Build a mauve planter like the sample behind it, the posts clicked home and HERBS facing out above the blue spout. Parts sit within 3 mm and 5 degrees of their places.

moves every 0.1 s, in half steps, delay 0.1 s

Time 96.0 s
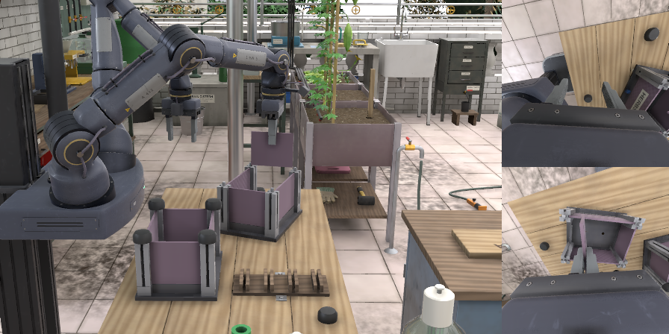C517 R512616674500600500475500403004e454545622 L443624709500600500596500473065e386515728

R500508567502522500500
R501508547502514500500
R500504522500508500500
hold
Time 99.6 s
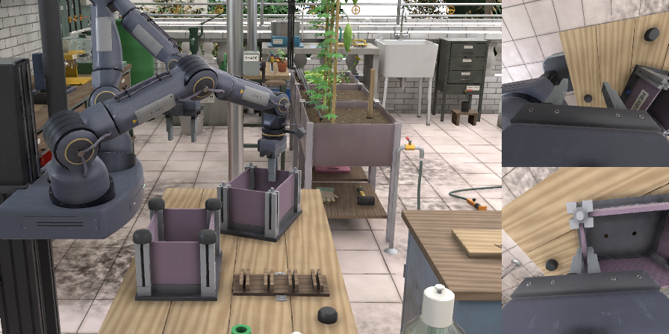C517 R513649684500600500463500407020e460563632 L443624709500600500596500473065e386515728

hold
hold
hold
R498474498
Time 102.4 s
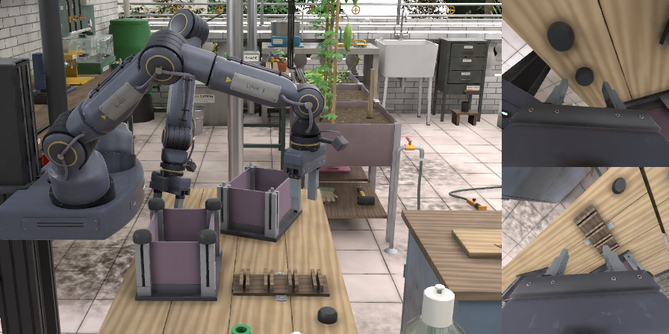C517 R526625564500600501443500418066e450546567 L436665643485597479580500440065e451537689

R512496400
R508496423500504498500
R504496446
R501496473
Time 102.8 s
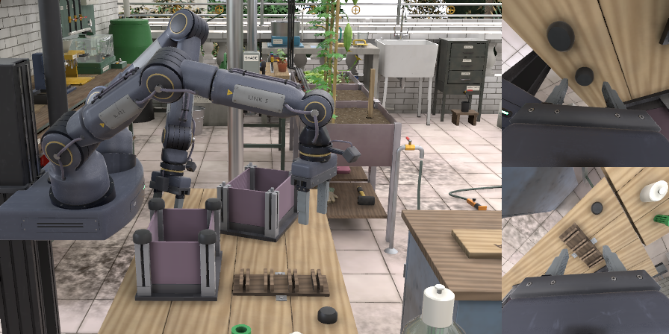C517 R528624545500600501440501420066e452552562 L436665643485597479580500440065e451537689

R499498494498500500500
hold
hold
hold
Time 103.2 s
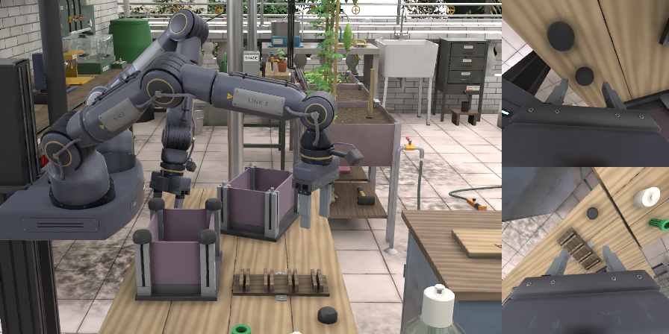C517 R528624543500600500440500420066e453553562 L436665643485597479580500440065e451537689

hold
R497496505
hold
hold
hold
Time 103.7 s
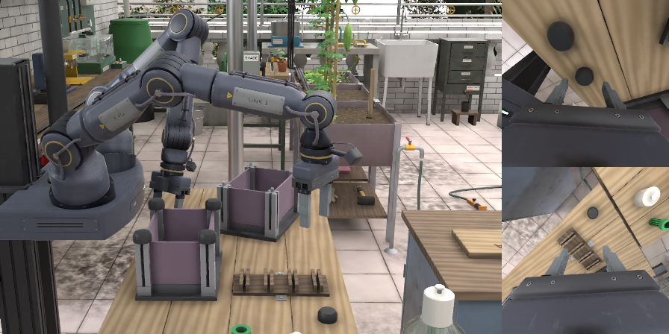C517 R528624543500600500440500420066e453553562 L436665643485597479580500440065e451537689

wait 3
L496512503500500500496
L494526501500500500488
R498498502 L494534501
L496530503
L498518502
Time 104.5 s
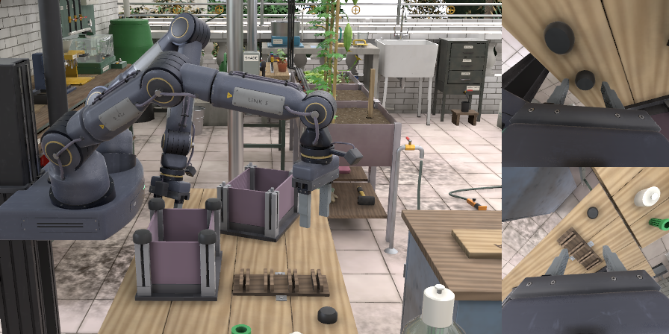C517 R528624543500600500440500420066e453553562 L436670643484597479580500440053e453541683

hold
hold
L498498502500500500460
L498498502500500500460
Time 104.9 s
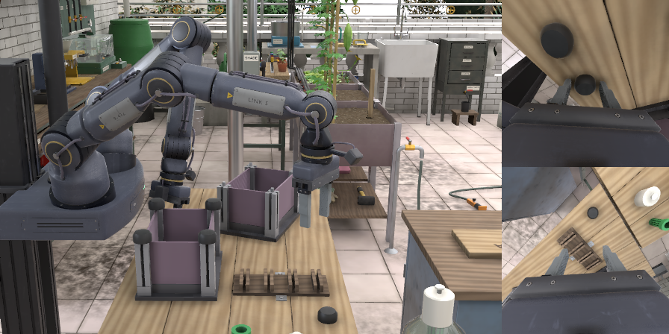C517 R528624543500600500440500420066e453553562 L436671643485597479580500440047e453542682

L498498502500500500460
hold
hold
hold
L498474500
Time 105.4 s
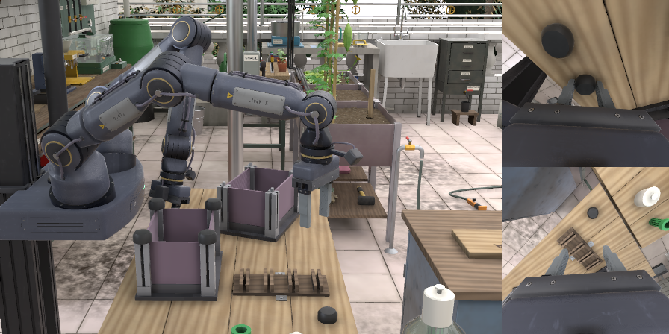C517 R528624543500600500440500420066e453553562 L436671644484597479580500440040e454541682

L500446500
L511416502
L521400504
L539394503
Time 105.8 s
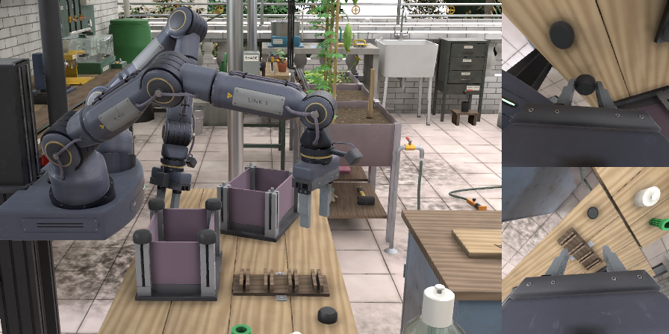C517 R528624543500600500440500420066e453553562 L438656644485597479580500440040e448534698

L554398504
L572412503
L586420504
L596432504
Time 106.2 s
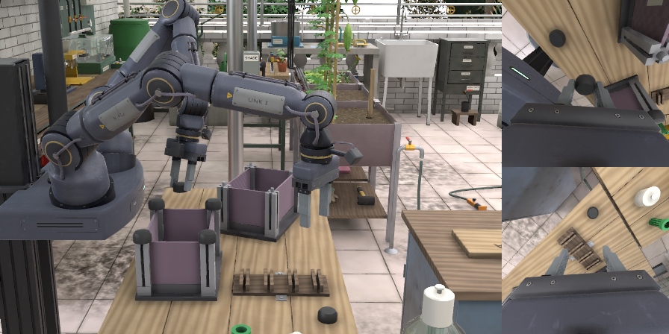C517 R528624543500600500440500420066e453553562 L452637644484597480580500440040e443530713

L603442505
L601460505
L593476505
R496498503 L564504504
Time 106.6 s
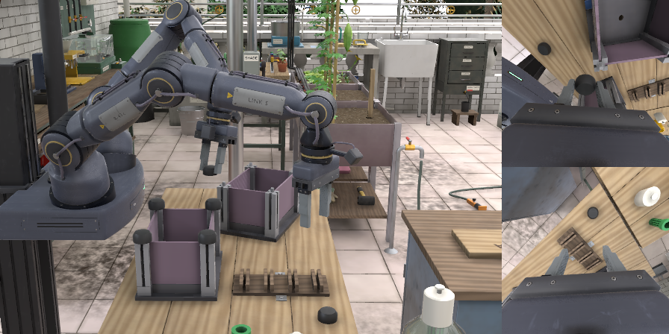C517 R528624543500600500440500420066e453553562 L473628645484597479580501440040e447534716

L531526502
L508524500
hold
hold
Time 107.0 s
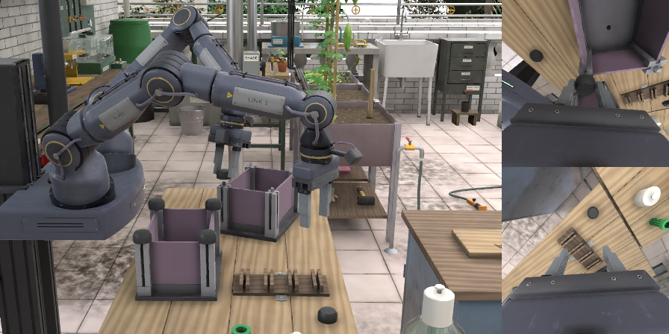C517 R528624543500600500440500420066e452552562 L478632645484597479580500440040e450537715

hold
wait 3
L498506500
L498514500
L498520500
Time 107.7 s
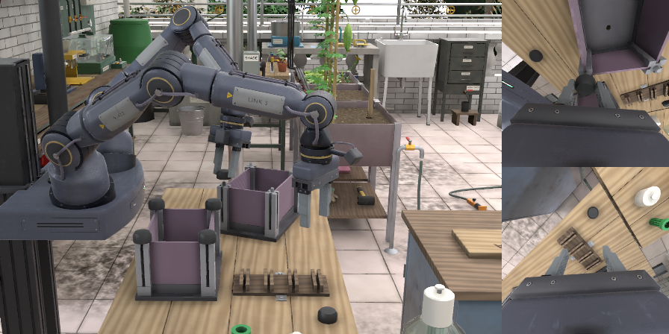C517 R528624543500600500440500420066e452553562 L477633644484597479580500440040e450537714

L498520500
L496518501
L496516501
L498510500
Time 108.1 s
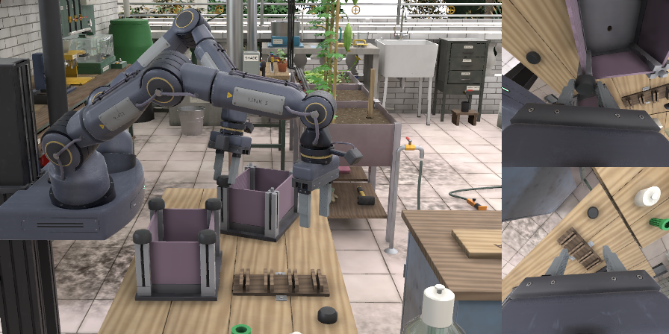C517 R528624543500600500440500420066e452553562 L477637644484597479580500440040e452539713

hold
hold
L498502502500500500514
hold
hold
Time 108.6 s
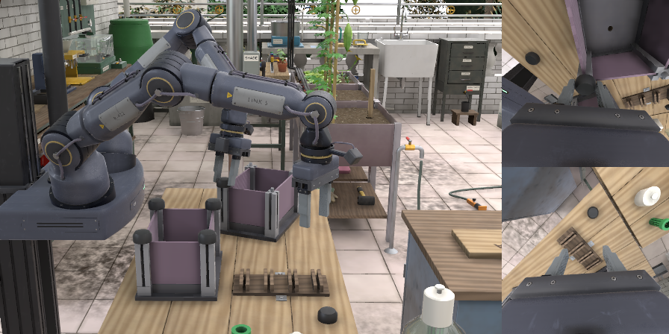C517 R528624543500600500440500420066e453553562 L477638644484597479580500440040e452539713

hold
L498500500
hold
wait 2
L498476502
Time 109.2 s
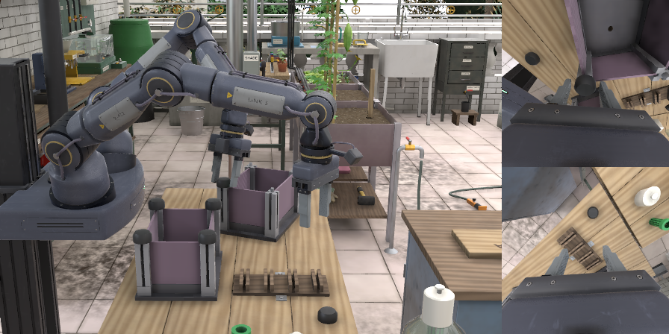C517 R528624543500600500440500420066e452553562 L477638644484597480580500440054e452539713

L494452503500500498503
L479434510502498498500
L459442520506494497505
L433470535509490494500
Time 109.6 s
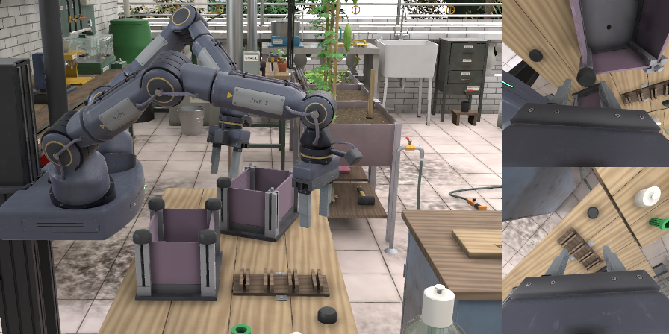C517 R528624543500600500440500420066e452552562 L475629645486597480581500441056e445533716

L411504545509488494503
L402530551511488494500
L404542551511488494503
L413554545511488494500
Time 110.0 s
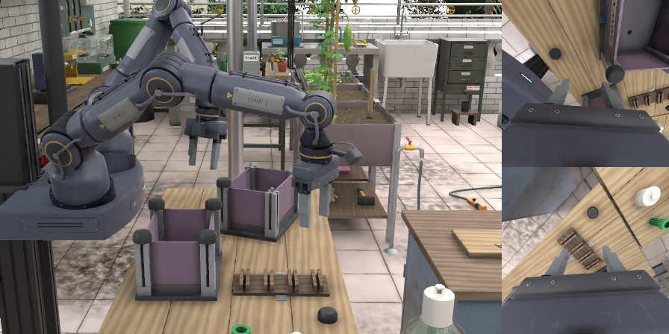C517 R528624543500600500440500420066e453553562 L458630654492599486585500448065e433524718

L422566541511486494500
L435582535511486494500
L448592528511488496500
L463596519511488496500
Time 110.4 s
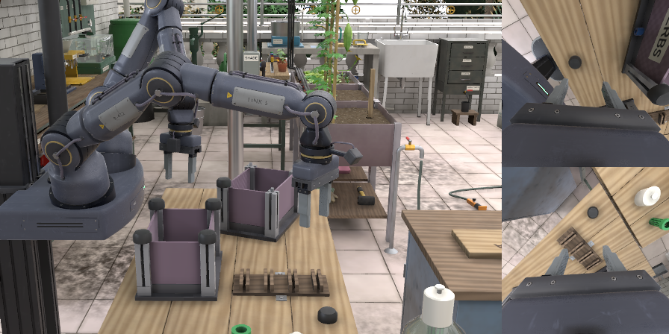C517 R528624543500600500440500420066e453553562 L443645662497600493590499456065e435524708

L476594513509490496500
L487574508507492497500
L495550507506494497500
L499524504
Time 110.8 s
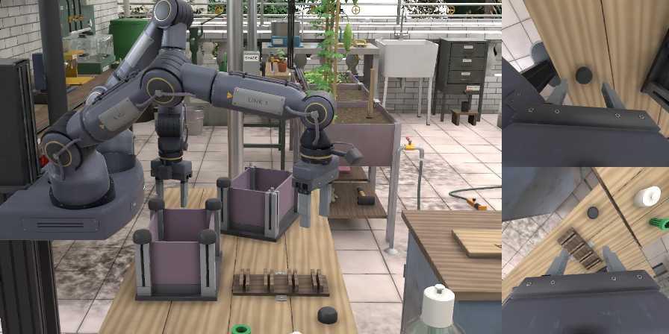C517 R528624543500600500440500420066e453553562 L439663665499600500593500462065e441529683

hold
hold
hold
hold
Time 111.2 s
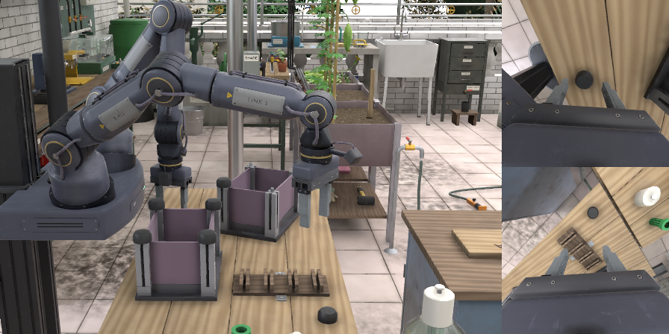C517 R528624543500600500440500420066e453553562 L439665665500600500593500463065e441530681

hold
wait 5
L494516501500500500497
L492532501500500500489
L492536501
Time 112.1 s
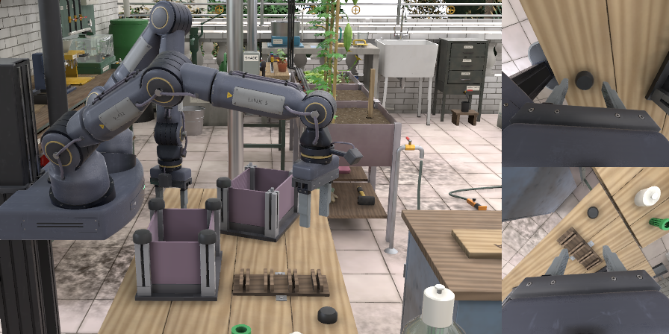C517 R528624543500600500440500420066e453553562 L438668665500600500593500463065e440532674

L496530501
L498518502
hold
hold
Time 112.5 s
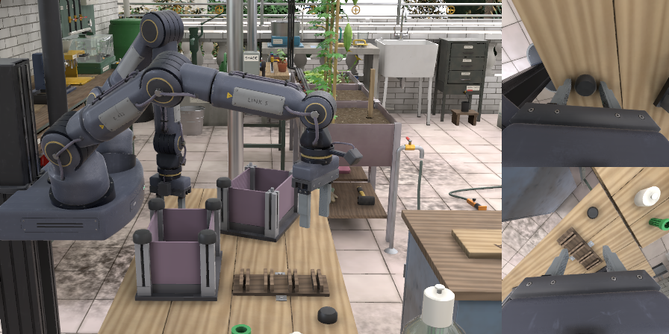C517 R528624543500600500440500420066e453553562 L438672665500600500593500463054e436535661

L498500500500500500460
L498500500500500500460
L498500502500500500460
hold
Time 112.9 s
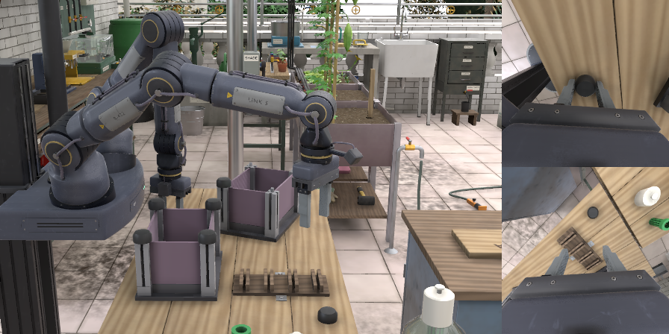C517 R528624543500600500440500420066e453553562 L438672665500600500593500463039e437535662

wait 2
L496476501
L500452500
L513424504
L526410507
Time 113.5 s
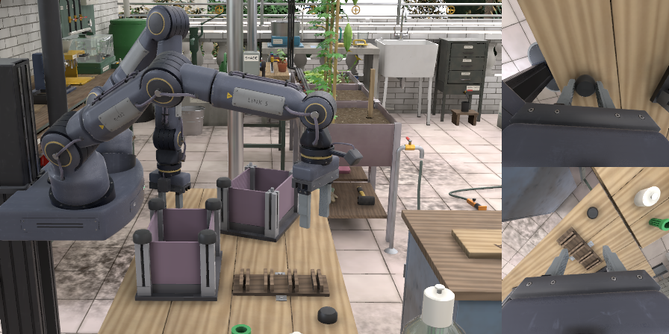C517 R528624543500600500440500420066e453553562 L439666665500600501593500463039e442529685

L543404510
L559412511
L576422514
L588436514
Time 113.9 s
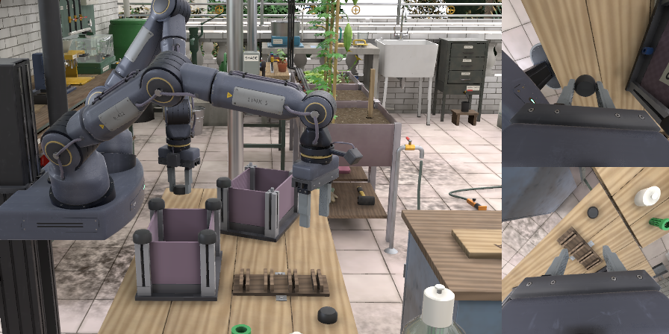C517 R528624543500600500440500420066e453553562 L449647667500600500593500463039e435524711

L598448514
L603458515
L605468517
L607474519
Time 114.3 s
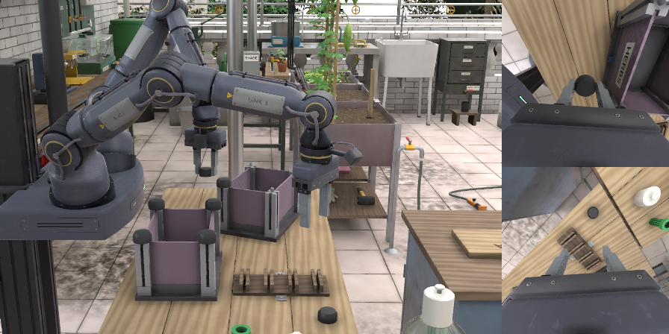C517 R528624543500600500440500420066e453553562 L469637669499600500593501463039e436526717

L609480518
L609482518
L607486519
L607486519
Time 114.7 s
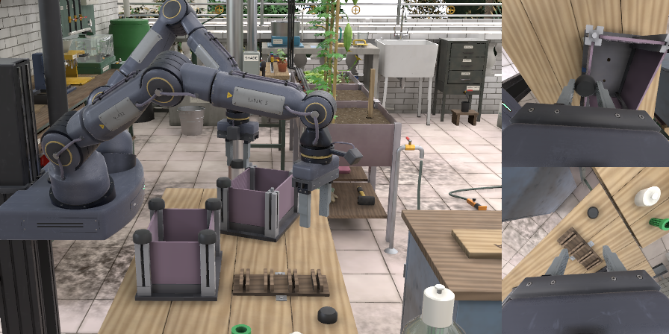C517 R528624543500600500440500420066e452553562 L492633673499600500593501463039e445533718

L609488518500500498500
L607490519
L605496517
L594502515
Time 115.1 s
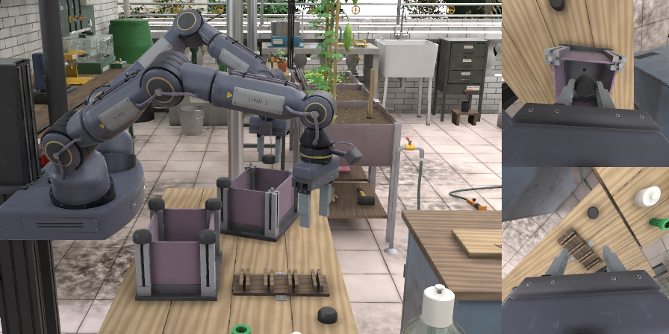C517 R528624543500600500440500420066e452552562 L515631676499600500593501463039e455543715

L567510512
L542514508
L519508505
hold
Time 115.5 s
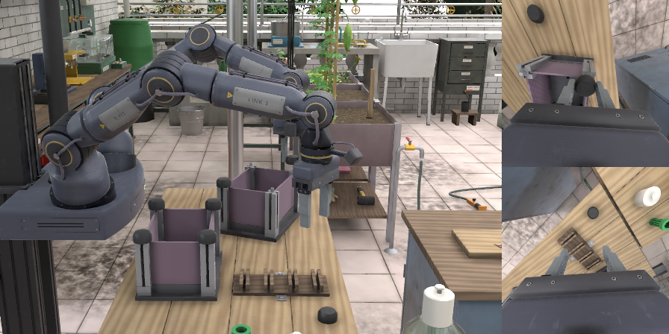C517 R528624543500600500440500420066e452552562 L528633678500600500593500463039e461551712

hold
hold
hold
hold
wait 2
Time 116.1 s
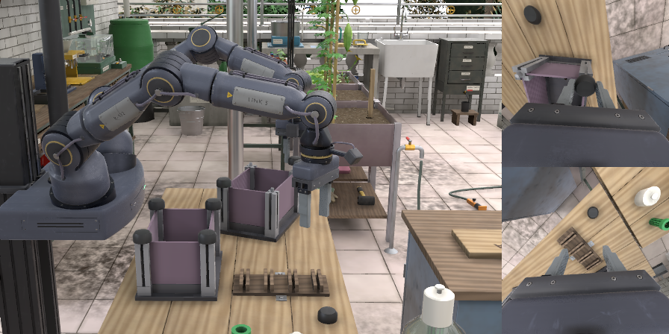C517 R528624543500600500440500420066e452552562 L529633678500600500593500463039e461551711

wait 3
L498506498
L498514498
L496518499
L496518501
L498518502
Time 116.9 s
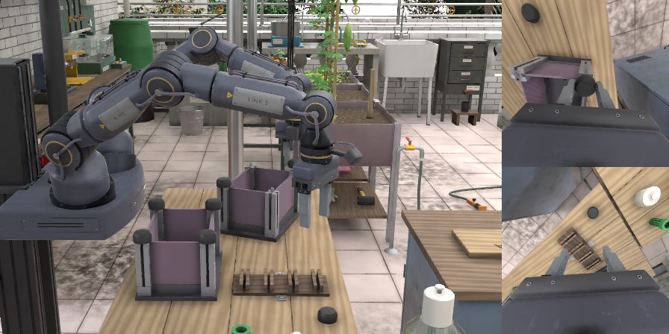C517 R528624543500600500440500420066e452552562 L529636677500600500593500463039e462552711

L498518500
L498512500
hold
hold
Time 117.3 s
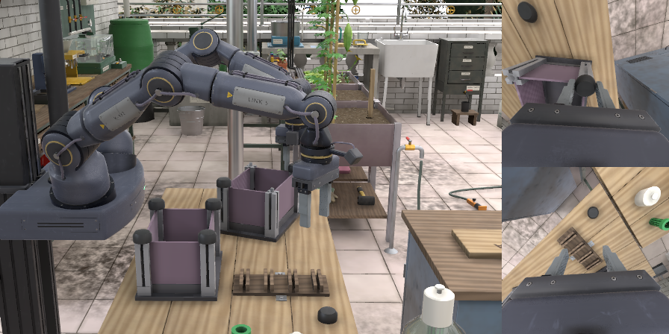C517 R528624543500600500440500420066e452552562 L529638678500600500593500463039e463553711

L496502501500500500515
hold
hold
hold
hold
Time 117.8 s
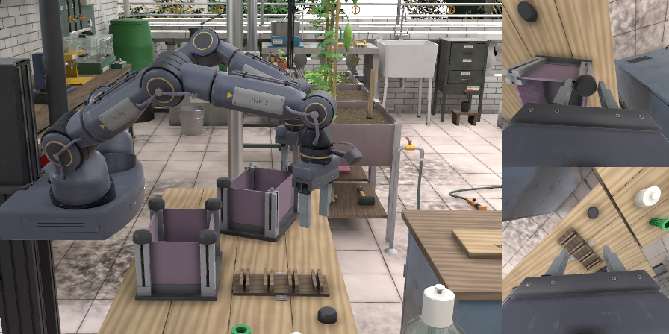C517 R528624543500600500440500420066e452552562 L529639677500600500593500463054e463553711

hold
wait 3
L498472500
L497448505
L486436521500498500500
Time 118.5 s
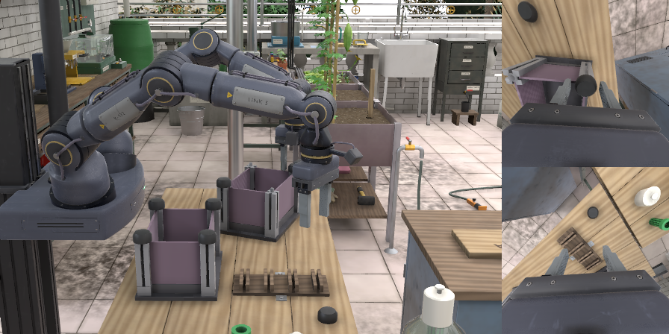C517 R528624543500600500440500420066e452552562 L529636678500600501593500463054e461551711

L470446546498494500504
L457474573498490500500
L448508591500488500507
L443530596500488500500
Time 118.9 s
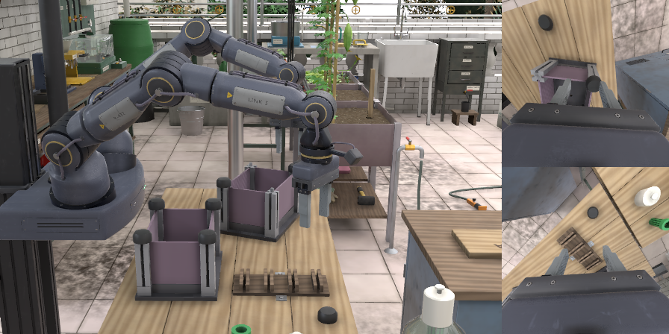C517 R528624543500600500440500420066e452552562 L522628689500600500595500468054e453543721

L441538597500486500504
L444548592500486500500
L448560589500488500500
L454576580500488500500
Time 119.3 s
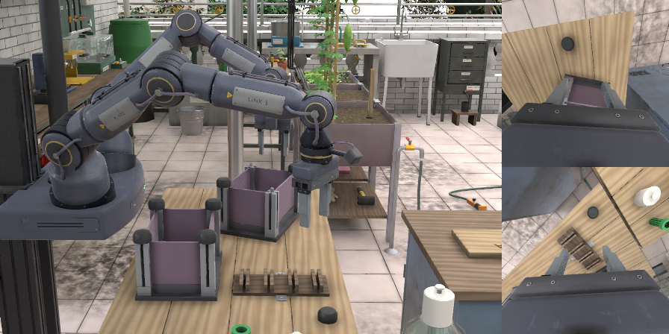C517 R528624543500600500440500420066e452553562 L511637708501600500597499477065e446539732

L461584564500488500500
L470592546500488500500
L480594532500490500500
L489578516500492500500
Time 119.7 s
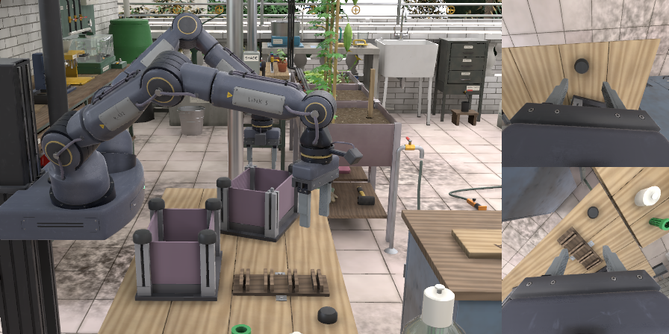C517 R528624544500600500440500420066e452553562 L504655720500600500599500485065e448546737

L495552507
L496526503502498500500
hold
hold
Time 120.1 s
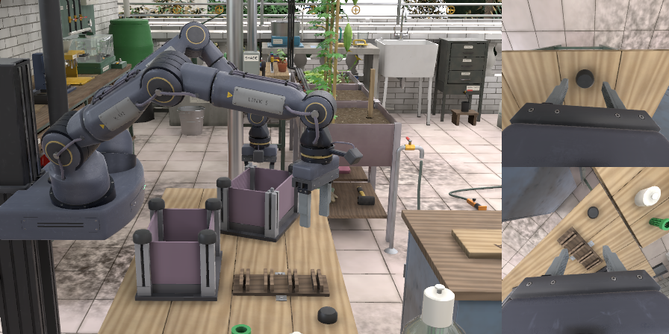C517 R528624544500600500440500420066e452552562 L503665722500600500599500488065e451549737

hold
hold
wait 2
L498514500500500500495
L498528500500500500489
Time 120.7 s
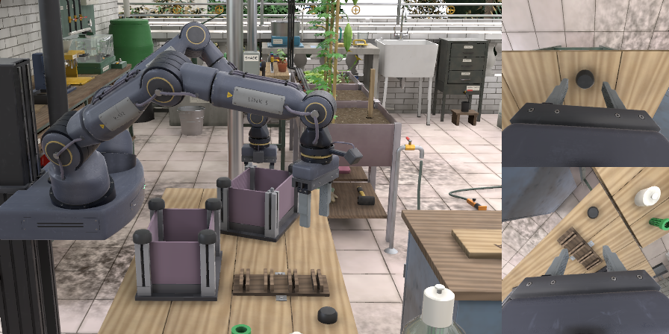C517 R528624543500600500440500420066e452552562 L504666722500600500599500488065e451550737

L498534500
L498530500
L498518500
hold
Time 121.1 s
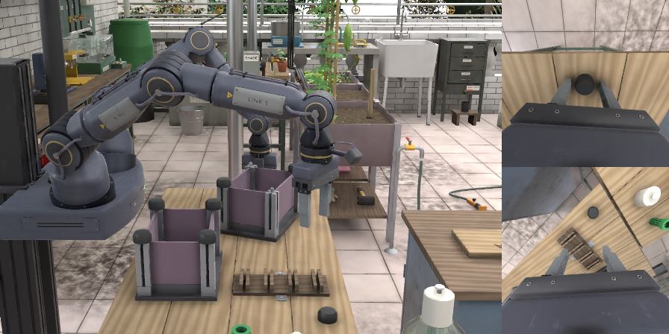C517 R528624544500600500440500420066e452552562 L503672722500600500599500488054e454554736

hold
L498498498500500500460
R498498500 L498498498500500500460
L498498500500500500460
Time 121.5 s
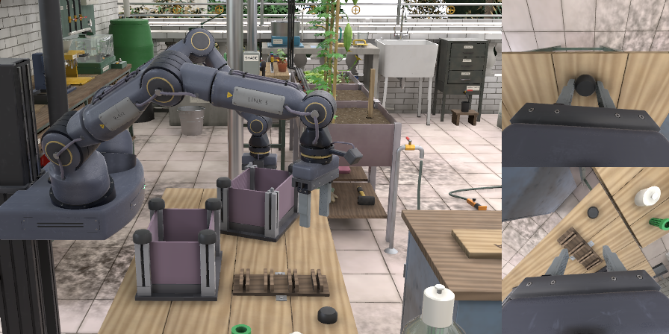C517 R528624543500600500440500420066e452552562 L504672722500600500599500488040e454554736

hold
L498498500
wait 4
L498478500
L498452498
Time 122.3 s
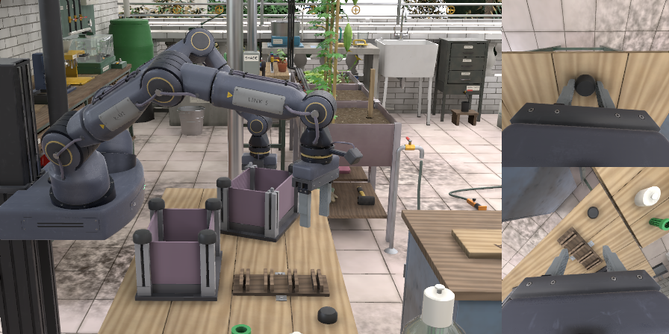C517 R528624544500600500440500420066e452553562 L503671722500600500599500488040e454553736

L497424494
L496406489
L494400481
L490400469
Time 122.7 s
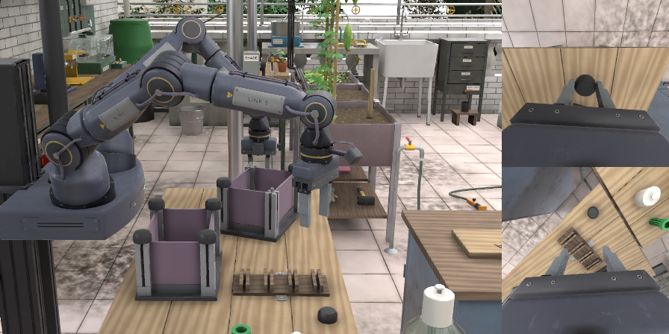C517 R528624543500600500440500420066e452553562 L503653719500600501599500488040e446542735

L488404456
L485410440
L482426426
L480438414
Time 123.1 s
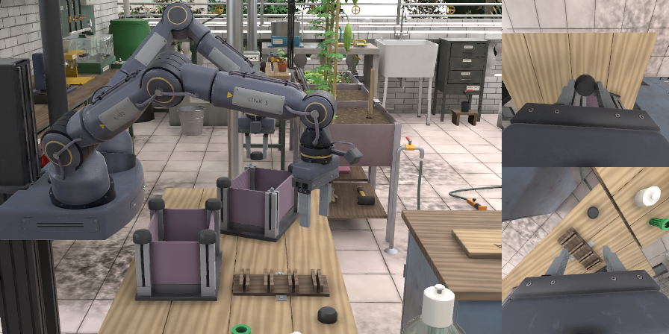C517 R528624543500600500440500420066e453553562 L500635708500600501599500488040e439533731

L479458412
L481480420
L487504443498500500500
L492520471
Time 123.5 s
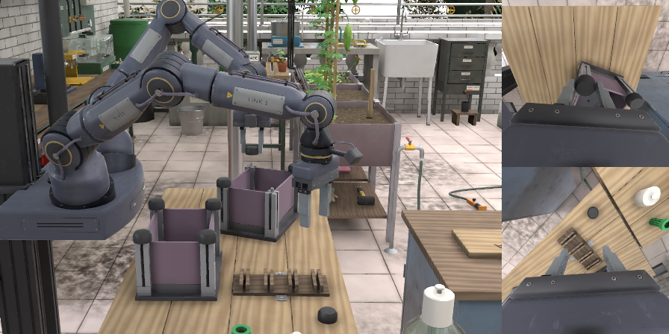C517 R528624543500600500440500420066e453553562 L497630692500600501599500488040e438530724

L497518493
L496508499
hold
hold
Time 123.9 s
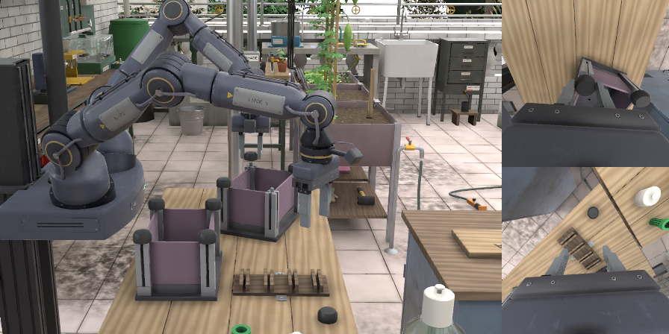C517 R528624543500600500440500420066e453553562 L496633690500600500599500488040e440531724

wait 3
L498506502
L498514502
L498520502
L498518502
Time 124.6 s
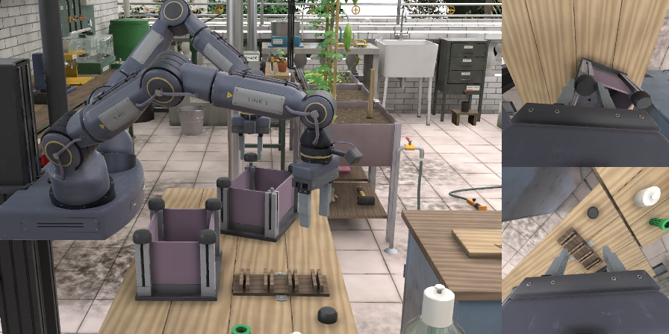C517 R528624543500600500440500420066e453553562 L496635691500600500599500488040e441532724

L498518502
L498516500
L498510500
hold
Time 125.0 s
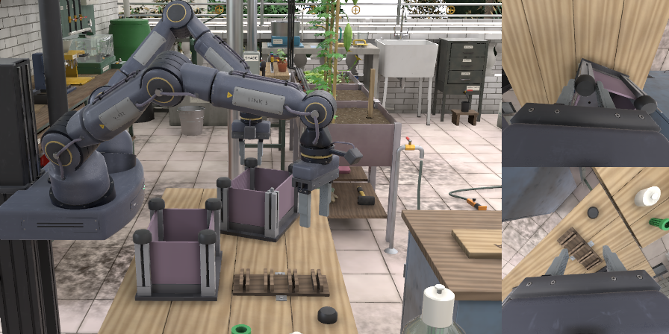C517 R528624543500600500440500420066e453553562 L496638691500600500599500488040e442533724

hold
L498502500500500500514
hold
hold
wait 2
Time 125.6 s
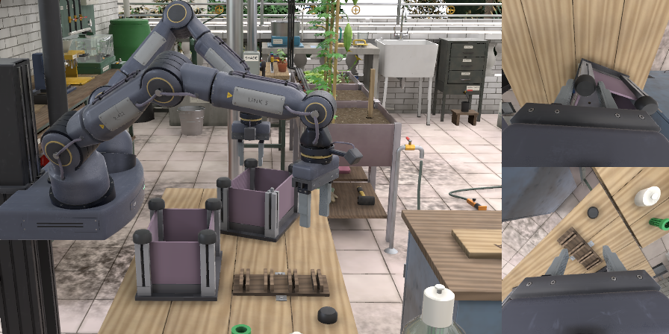C517 R528624543500600500440500420066e453553562 L496639691500600500599500488054e443533724

hold
hold
L498498502
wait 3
R502518489497500496500 L498480500500500500513
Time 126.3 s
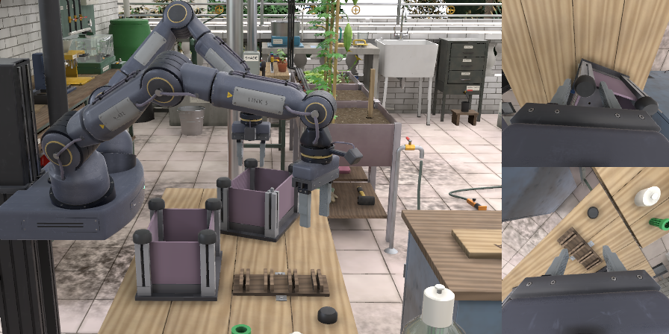C517 R528624543500600500440500420066e453553562 L496639691500600500599500488054e443533724

R508542476495500493500 L498458502500500500534
R515570461492500487500 L502434512
R520584454489500484500 L507426527500500500540
R520600454489500484500 L514426550500500500540
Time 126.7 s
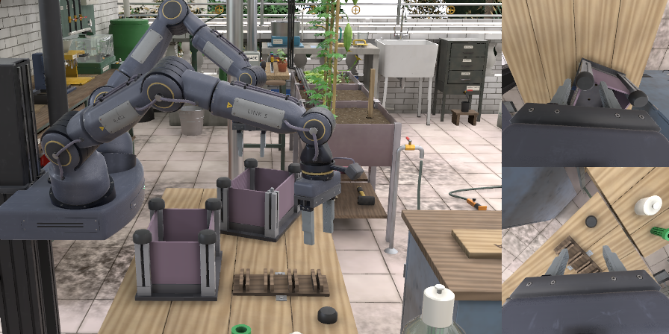C517 R531637536508600494440500420066e454557559 L497627693500600500599500488068e437529725

R519600460489500484500 L519438568500500500540
R514602467489500484500 L520450576500500500528
R510594478489500486500 L519460570
R504576487492500489500 L515470556
